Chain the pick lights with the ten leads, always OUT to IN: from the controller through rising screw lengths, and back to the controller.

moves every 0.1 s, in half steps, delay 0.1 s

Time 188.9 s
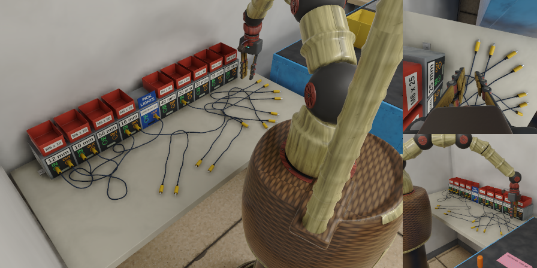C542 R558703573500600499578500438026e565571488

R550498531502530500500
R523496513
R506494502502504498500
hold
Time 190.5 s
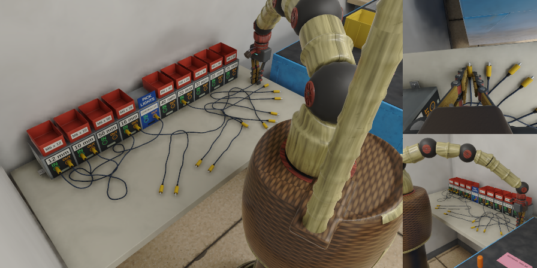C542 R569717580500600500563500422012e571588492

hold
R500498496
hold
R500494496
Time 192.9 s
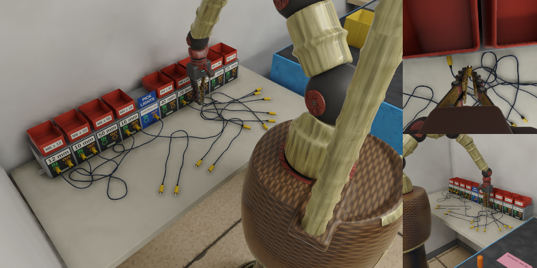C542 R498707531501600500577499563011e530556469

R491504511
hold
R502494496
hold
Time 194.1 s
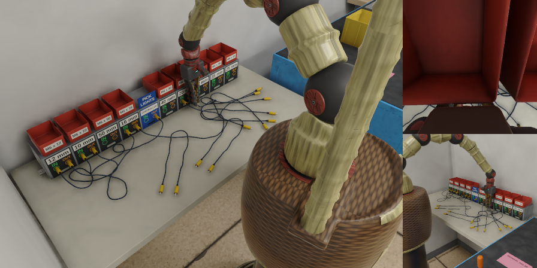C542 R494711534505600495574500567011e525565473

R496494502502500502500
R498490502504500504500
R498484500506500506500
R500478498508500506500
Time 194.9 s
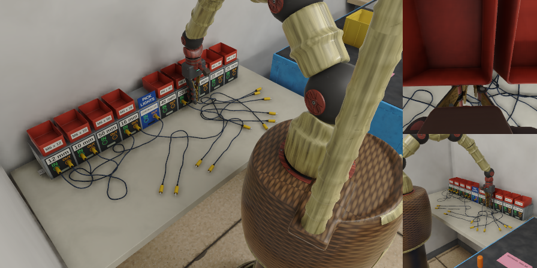C542 R494708534500600499574500568011e527561471

R498500500
hold
hold
hold
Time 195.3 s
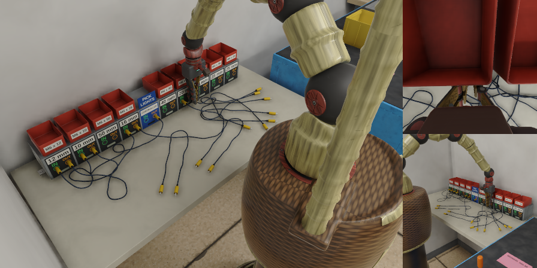C542 R494708535500600500574500568011e527561471

R491492511498498498500
R483488519496498496500
R481486521
R485486519504500502500
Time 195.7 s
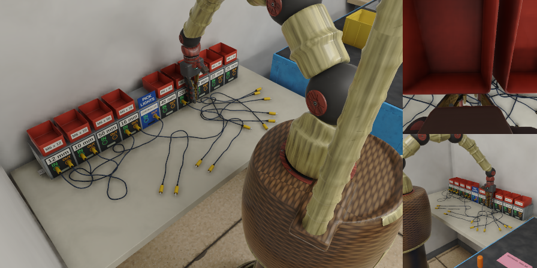C542 R493708536503600496573501568011e526564472

R485486517
hold
hold
R492490506504500502515
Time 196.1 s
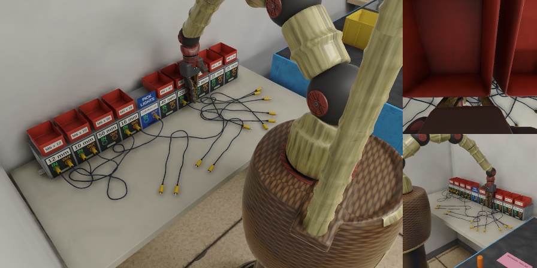C542 R493708536503600496573501568011e525565473

R500494498502500502500
R502496498
R502496496502500502500
hold
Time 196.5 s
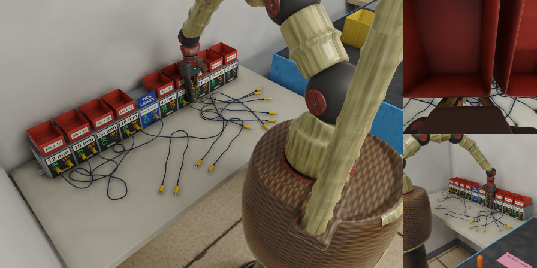C542 R493708536503600496573501568012e526564473

hold
hold
hold
hold
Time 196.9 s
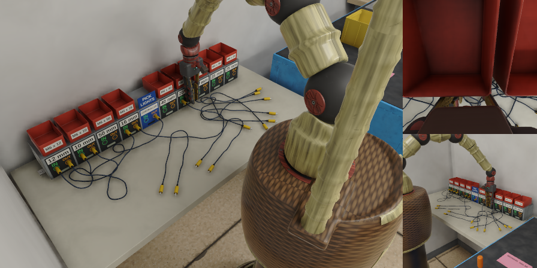C542 R493708536503600496573500568026e526564472

hold
hold
hold
R510476491
R521458489500506500500
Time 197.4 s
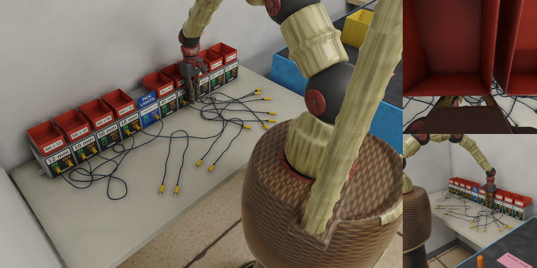C542 R493708536503600496573501568026e526564472

R542452498502520502500
R567466508502536502500
R594484527502558500500
R611496542500572500500
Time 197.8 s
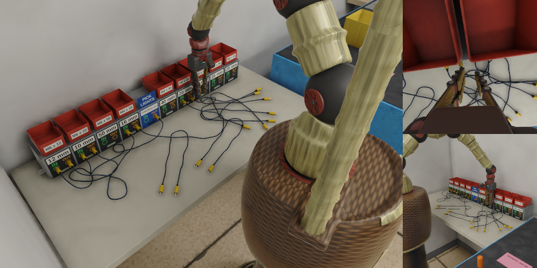C542 R503700536501600497584500554026e532556471

R621504549500580500500
R623504551502584500500
R625502547504584500500
R625500545504584498500
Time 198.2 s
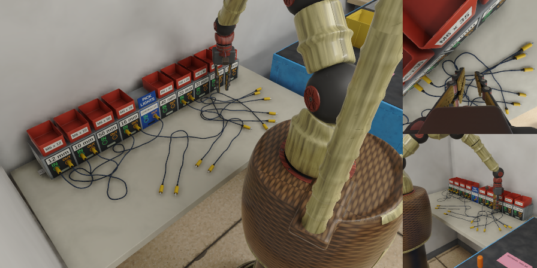C542 R528702547499600497600501499026e546556477

R625500545502584498500
R623502547502582498500
R617504543502576498500
R602502540502568498500
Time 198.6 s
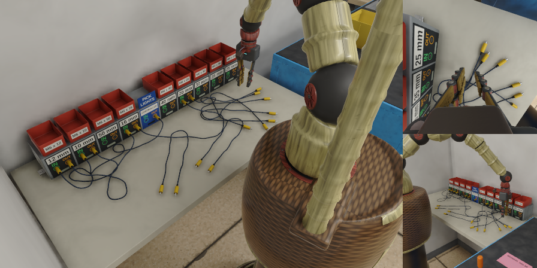C542 R554703557499600499582500443026e561560482

R576500528502552498500
R549498517502534498500
R522496505502516498500
hold
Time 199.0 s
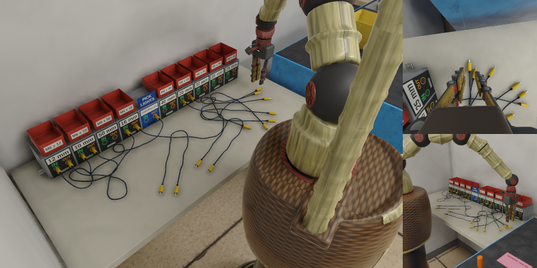C542 R568704563499600499559500419026e570564484

hold
hold
R506514504500500500492
R513534509
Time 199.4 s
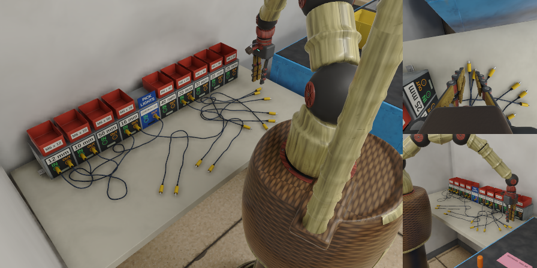C542 R568704563500600500558500419026e570564484

R515554509
R510554507
R502542498
R496522492
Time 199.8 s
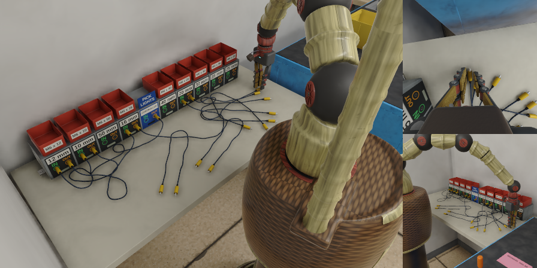C542 R571715566500600499558499419018e572573488

R489506489
R485500485
R481498483
R481498483
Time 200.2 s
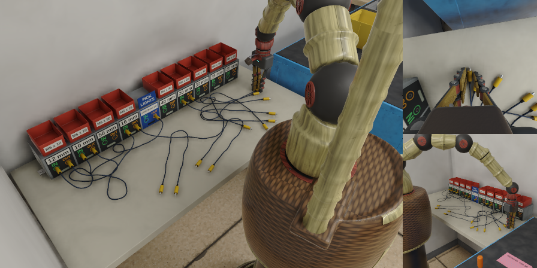C542 R568717564500600500558500419018e570575488

hold
R496498494
R500498496
hold
R498498496500500500491
R493498490500500500491
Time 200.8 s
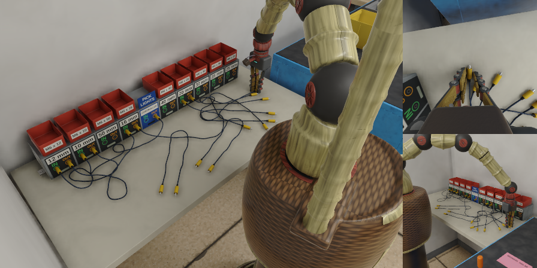C542 R566717562500600500558500419018e569573487

R487498487500500500482
R489498487
hold
hold
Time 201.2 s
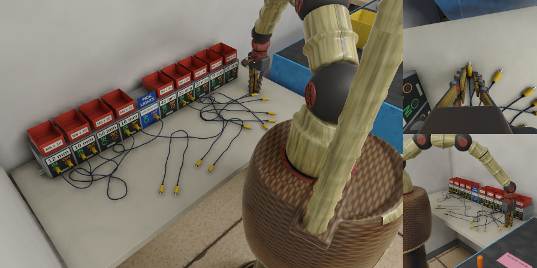C542 R564717561500600500558500419016e568573487

hold
hold
hold
R500474498500492500500
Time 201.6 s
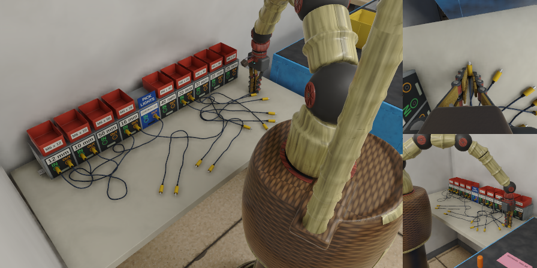C542 R564717561500600500558500419011e568573487

R500450498500482500500
R494426502502466500500
R488426501500448500500
R474448505500424500500
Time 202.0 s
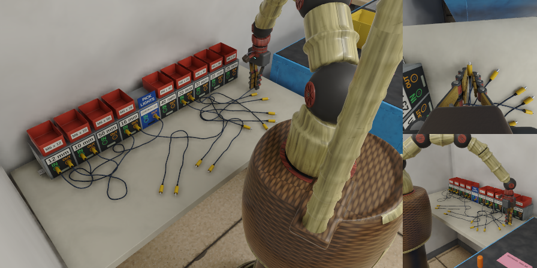C542 R564709561500600500568500427011e568566485

R463478510500404500500
R455498513498392498500
R453500519500388500500
R451498519500388500500
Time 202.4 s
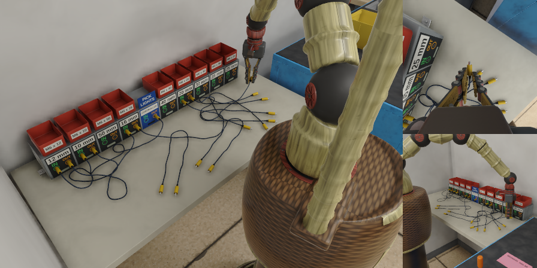C542 R557703563500600500598500481011e564564484

R453502517502392500500
R451510525502412500500
R456520533500438502500
R466522530500464502500
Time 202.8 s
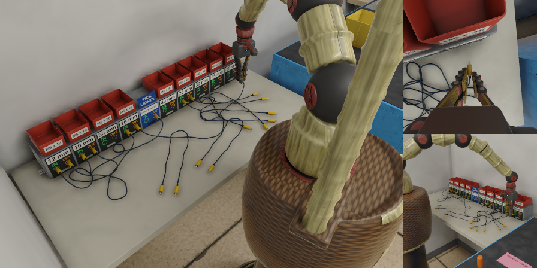C542 R547705568501600500585500552011e558569486

R477514521502484500500
R490502509502494500500
hold
R502494496
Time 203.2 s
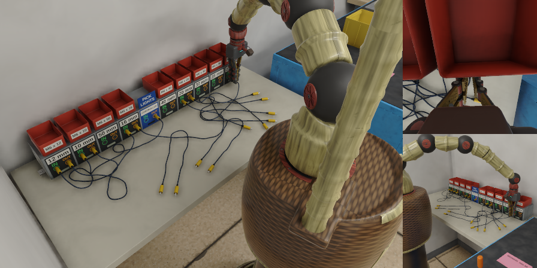C542 R541709574500600499575500566011e555577489

hold
hold
R498496498500498500500
R498496496500494500500
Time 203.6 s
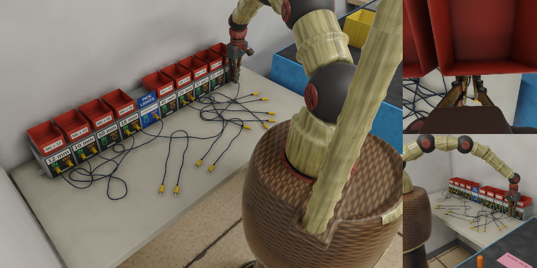C542 R541709573500600500575500566011e555578489

R498496496
R498496498
R494494502
R492494504
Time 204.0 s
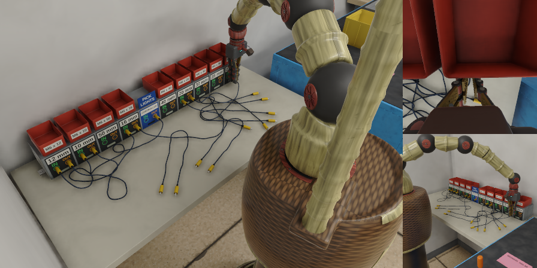C542 R541709574500600500573500568011e555578489

R492494506
R490494509502500500500
R489490513504500502500
R489490515
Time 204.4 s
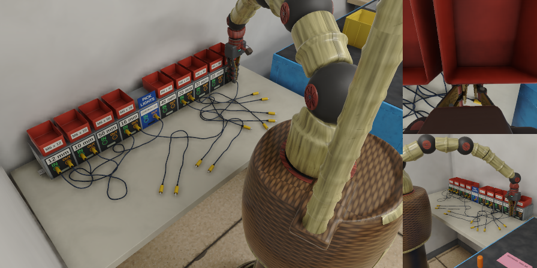C542 R540709575500600499573500568011e554580489

R487490515
R487490515
R489488515506500504500
R487486517
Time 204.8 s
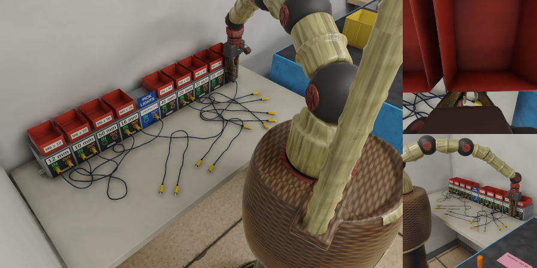C542 R539709576501600499573500568011e554582490

hold
hold
R494490508504500502515
R500494500502500500500
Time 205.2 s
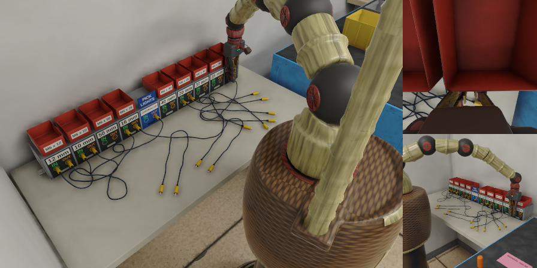C542 R539709576500600499573501568011e554582490

R502496498
hold
hold
hold
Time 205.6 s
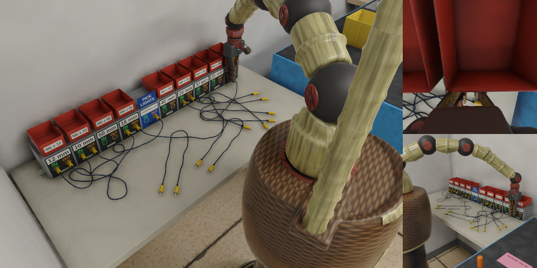C542 R539709576501600499573500568011e554581490

hold
hold
hold
hold
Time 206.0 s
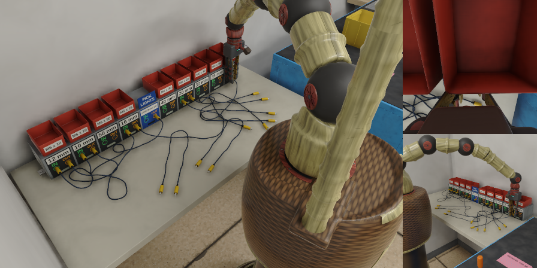C542 R539709576500600499573500568026e554581490

hold
hold
R500496496
hold
R500494494
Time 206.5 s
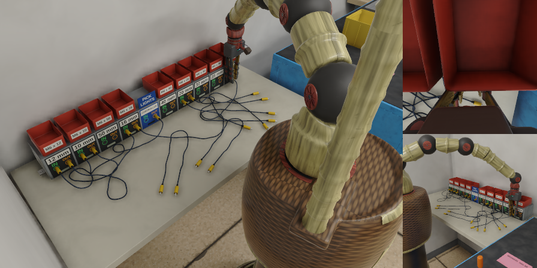C542 R539709576500600500573500568026e554580489

R500494494
hold
hold
hold
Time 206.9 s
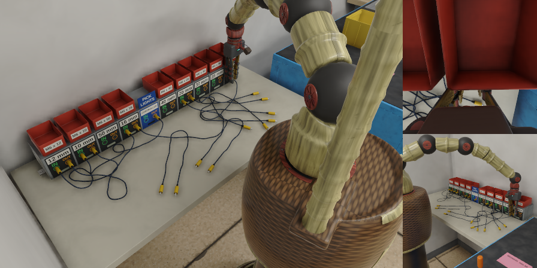C542 R539709576500600500573500568026e554580489

R505474490500502500500
R513454483500510500500
R523448477502532500500
R530462468500556500500
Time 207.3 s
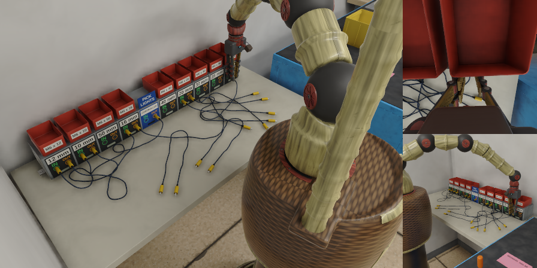C542 R540703574500600500576500564026e555575488

R536484464500582500500
R540496466500602500500
R542506462498614502500
R542502462500616502500
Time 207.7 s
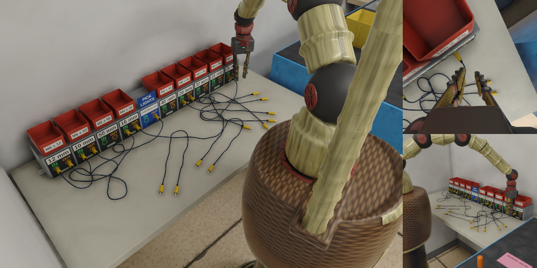C542 R548701567500600500600500508026e558566485

R542504460500616500500
R542502462500614500500
R540502462500610500500
R538502464500602500500
